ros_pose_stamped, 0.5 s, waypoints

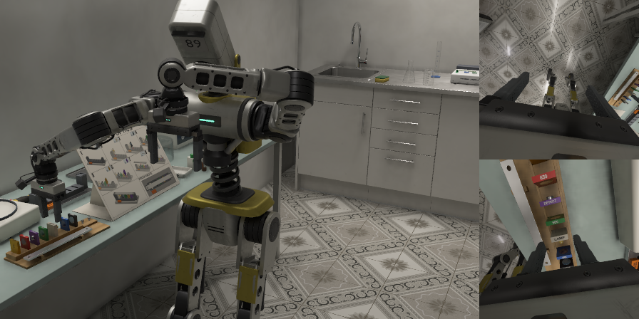R 293 -469 892, 0 0 -100, -9 -100 0, 54. L 449 126 1216, 0 0 -100, 0 -100 0, 110. Base. Camera 1479 832 1639, -84 -44 -32, -46 89 0
right_pose: {position: {x: 0.2932, y: -0.4685, z: 0.8916}, orientation: {x: 0.999, y: -0.047, z: 0.000, w: 0.001}}
right_gripper: {position: 0.0538}
left_pose: {position: {x: 0.4485, y: 0.1261, z: 1.2156}, orientation: {x: 1.000, y: 0.001, z: 0.000, w: 0.000}}
left_gripper: {position: 0.1100}
base: {forward: 0.0000, left: 0.0000, turn_left: 0.000}

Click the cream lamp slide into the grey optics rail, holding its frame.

right_pose: {position: {x: 0.2944, y: -0.4698, z: 0.8682}, orientation: {x: 0.999, y: -0.047, z: 0.000, w: 0.001}}
left_pose: {position: {x: 0.4485, y: 0.1260, z: 1.2156}, orientation: {x: 1.000, y: 0.001, z: 0.000, w: 0.000}}
base: {forward: 0.0001, left: 0.0000, turn_left: 0.000}
